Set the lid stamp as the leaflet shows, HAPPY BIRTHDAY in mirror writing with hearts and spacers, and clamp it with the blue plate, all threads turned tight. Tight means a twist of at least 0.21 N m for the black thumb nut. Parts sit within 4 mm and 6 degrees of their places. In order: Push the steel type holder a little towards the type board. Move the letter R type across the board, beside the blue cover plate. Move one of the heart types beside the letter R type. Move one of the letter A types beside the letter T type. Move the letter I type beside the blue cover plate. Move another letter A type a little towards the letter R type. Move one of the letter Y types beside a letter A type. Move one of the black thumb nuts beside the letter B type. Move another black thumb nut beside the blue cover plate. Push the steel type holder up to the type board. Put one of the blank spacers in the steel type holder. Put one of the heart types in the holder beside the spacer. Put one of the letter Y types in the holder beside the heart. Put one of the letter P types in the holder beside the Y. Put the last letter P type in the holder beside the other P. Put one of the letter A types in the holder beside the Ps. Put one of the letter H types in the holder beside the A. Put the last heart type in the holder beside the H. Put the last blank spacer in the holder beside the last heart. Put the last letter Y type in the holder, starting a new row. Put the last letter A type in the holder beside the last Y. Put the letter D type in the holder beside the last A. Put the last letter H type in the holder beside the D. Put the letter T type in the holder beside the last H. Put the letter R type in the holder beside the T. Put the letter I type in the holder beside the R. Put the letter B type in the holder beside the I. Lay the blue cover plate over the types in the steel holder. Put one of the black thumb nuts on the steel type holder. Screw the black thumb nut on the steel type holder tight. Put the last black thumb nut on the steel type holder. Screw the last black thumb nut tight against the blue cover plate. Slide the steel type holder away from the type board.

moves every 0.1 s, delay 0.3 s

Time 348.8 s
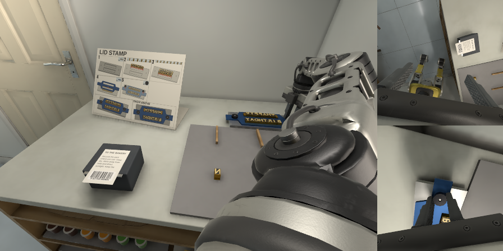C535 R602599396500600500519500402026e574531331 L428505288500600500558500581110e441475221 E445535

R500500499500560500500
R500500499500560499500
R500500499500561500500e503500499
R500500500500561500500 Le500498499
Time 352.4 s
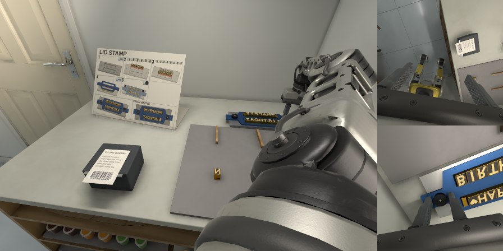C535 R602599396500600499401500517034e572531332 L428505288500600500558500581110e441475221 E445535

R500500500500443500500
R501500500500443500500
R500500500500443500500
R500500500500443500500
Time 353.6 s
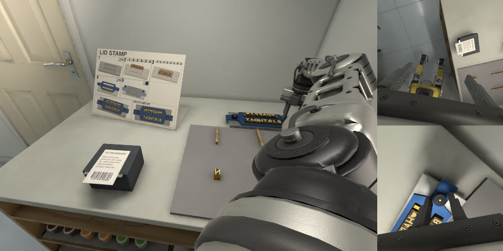C535 R602600396500600500571500430034e573532331 L428505288500600500558500581110e441475221 E445535

hold
hold
R499500500500524500478
R500500500500547500500
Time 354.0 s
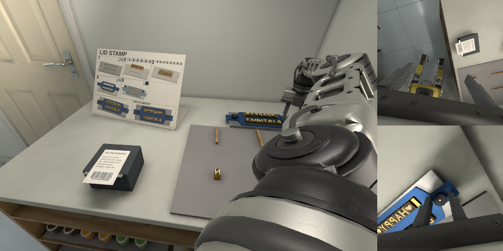C535 R602599396500600500584500445034e574532331 L428505288500600500558500581110e441475221 E445535

R500500500500556500500
R500500500500557500500
R500500500500557500500e502502499
R500500500500557500500
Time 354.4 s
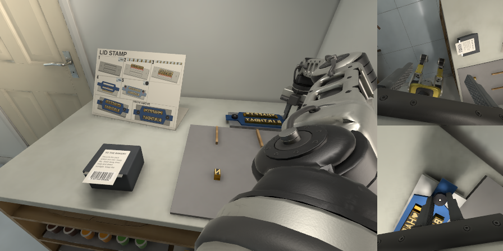C535 R602599396500600500552500415027e574531331 L428505288500600500558500581110e441475221 E445535

R500500500500557500500
R501500499500557500500
R500500499500557500500
R500500499500557500500
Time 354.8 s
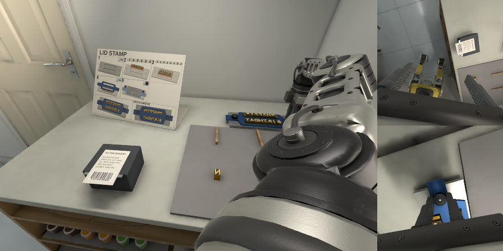C535 R602600396500600500471500404027e574532331 L428505288500600500558500581110e441475221 E445535

R500500499500557500500
R500500499500557500500
R500500499499557500500
R500500499499557500500
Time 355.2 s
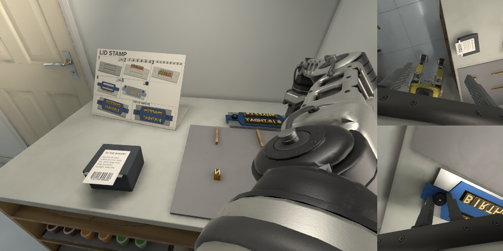C535 R602600396500600500409500459027e573531331 L428505288500600500558500581110e441475221 E445535

R500500499500557500500
R500500499500557500500
R500500499500557500500
R500500499500557501500
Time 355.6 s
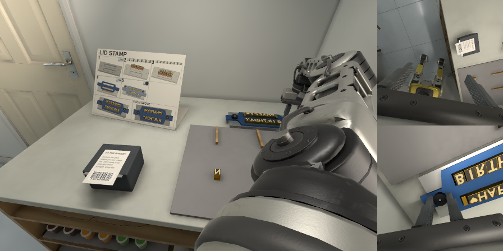C535 R602600396500600500405500531027e573531331 L428505288500600500558500581110e441475221 E445535

R500501499500557501500
R500501499499557500500
R500501499499556500500
R500501500499556500500e500503499
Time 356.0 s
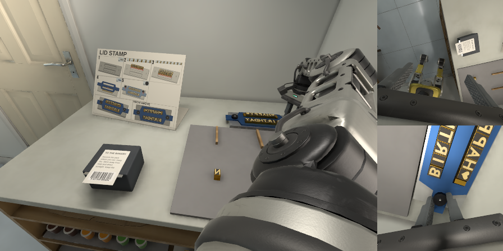C535 R602600396500600500470500595027e573530331 L428505288500600500558500581110e441475221 E445535

R500501500500557500500 Le500501500
R500501500500557500500
R500501500500557500500
R500501500500554500500
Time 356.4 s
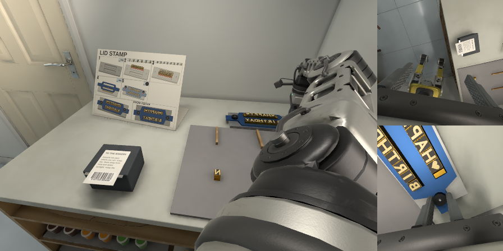C535 R602600396500600500551500586027e572531332 L428506288500600500558500581110e441475221 E445535

R500501500500534500500
R500500500500508500510
R500500500500478500507
R500500500500455500500
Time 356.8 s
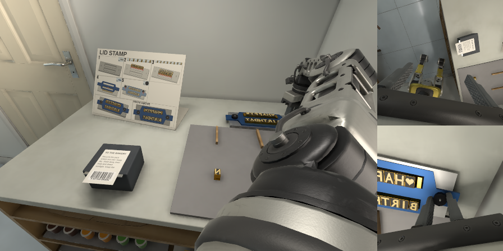C535 R602600396500600500595500531027e573530332 L428505288500600500558500581110e441475221 E445535

R500500500500444500500
R500500500500443500500
R500500500500443500500
R500500500500442500500
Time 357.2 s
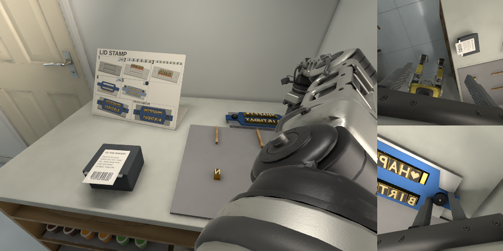C535 R602600396500600500586500552034e573530331 L428505288500600500558500581110e441475221 E445535

R500500500500442500500
R500500500500442500500
R500500500500442500500
R500500500500442500500
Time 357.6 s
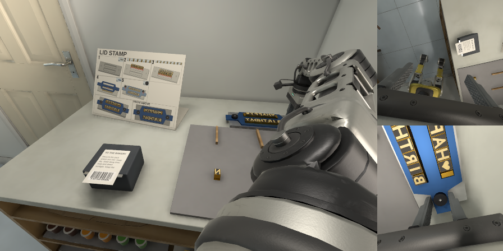C535 R602600396500600500506500600034e573531331 L428505288500600500558500581110e441475221 E445535

R500500500500443500500
R500500500500443500500
R500500500500442500500
R500500500500442500500
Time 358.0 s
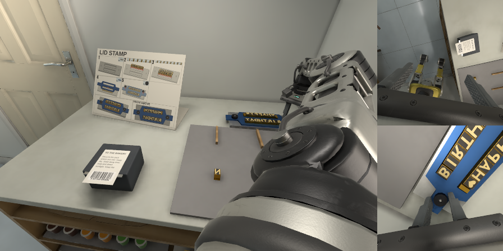C535 R602600396500600500429500570034e573531331 L428505288500600500558500581110e441475221 E445535

R500500500500442500500
R500500500501443500500
R500500500501443500500
R500500500500442500500
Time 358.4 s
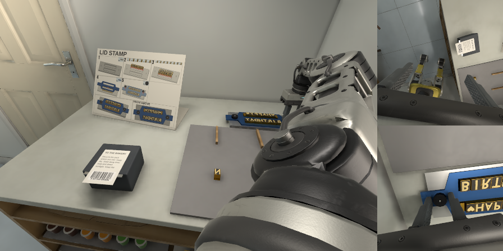C535 R602600396500600499400500492034e573531331 L428505288500600500558500581110e441475221 E445535

R501500501499442500500
R500500501500442500500
R499501500500443500500
R500500499500447500500
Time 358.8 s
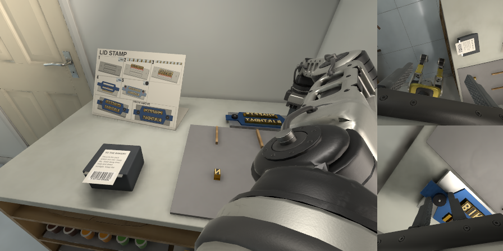C535 R602600396500600500441500419034e574531331 L428505288500600500558500581110e441475221 E445535

R500500500500466500500
R500500500500491500479
R500500500500522500500
R500500500500546500500
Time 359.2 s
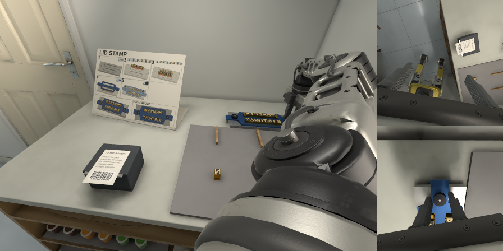C535 R602600396500600500509500400034e573531331 L428505288500600500558500581110e441475221 E445535

R500500500500557500500e501502500
R500500500500558500500
R500500500500558500500
R500500499500559500500
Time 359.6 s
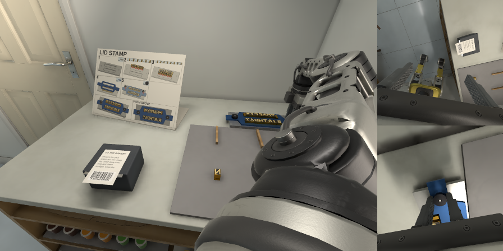C535 R602600396500600500486500401027e573531331 L428505288500600500558500581110e441475221 E445535

R500500499500559500500
R500500499500558500500
R500500499500558500500
R500500499500559501500
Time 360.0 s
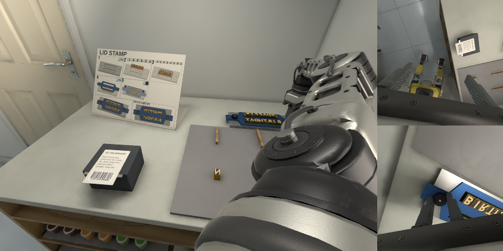C535 R602600396500600500410500456027e573531331 L428505288500600500558500581110e441475221 E445535

R500500499500559501500
R500500499499558500500
R500500500499558500500
R500500500500555500500
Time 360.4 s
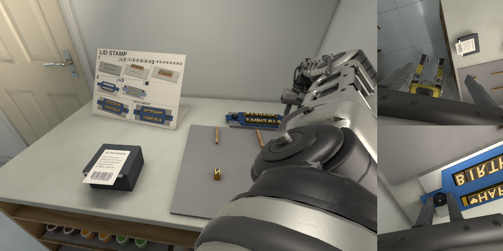C535 R602600396500600500409500540027e573531331 L428505288500600500558500581110e441475221 E445535

R500500499500535500500
hold
hold
hold
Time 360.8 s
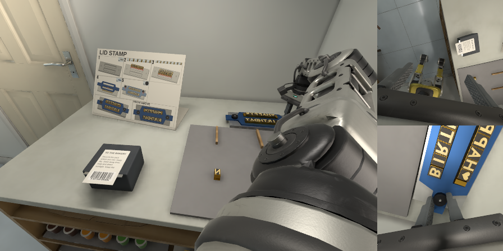C535 R602600396500600500459500591027e572530332 L428505288500600500558500581110e441475221 E445535

R500500500500510500500
R500500500500519500500
R500500500500523500500
R500500500500522500500e502502499
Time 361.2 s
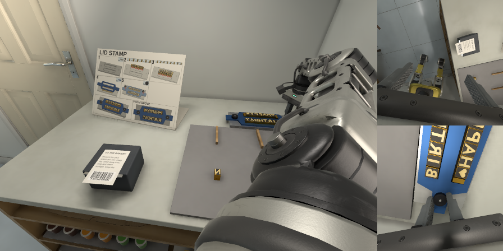C535 R602600396500600500471500596027e572530332 L428505288500600500558500581110e441475221 E445535

R500500500500519500500
R500500500500515500500
R500500500500513500500
R500500500500513500500
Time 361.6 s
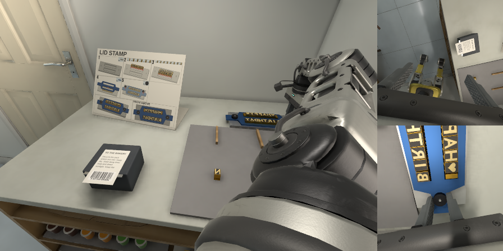C535 R602600396500600500504500600027e572530332 L428505288500600500558500581110e441475221 E445535

R500500500500513500500
R500500500500513500500
R500500500500513500500
R500500500500513500500
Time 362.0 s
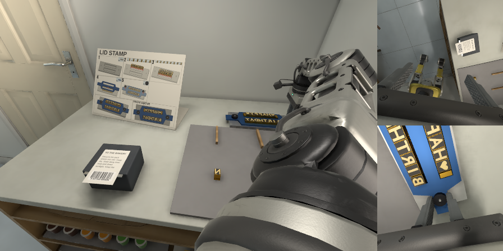C535 R602600396500600500523500597027e573530332 L428505288500600500558500581110e441475221 E445535

R500500500500514500500
R500500500500513500500
R500500500500513500500
R500500500500513500500
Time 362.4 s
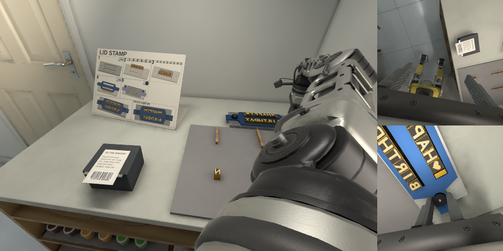C535 R602600396500600500539500592027e572530332 L428505288500600500558500581110e441475221 E445535

R500500500500513500500
R500500500500513500500
R500500500500512500500
R500500500500511500500
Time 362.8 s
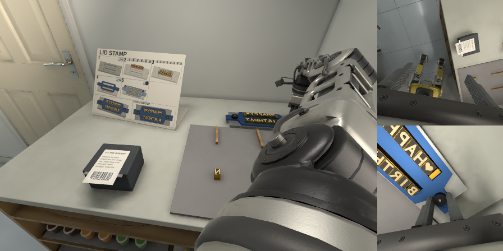C535 R602600396500600500558500581027e572530332 L428505288500600500558500581110e441475221 E445535

R500500500500507500500
hold
hold
R500500500500505500500
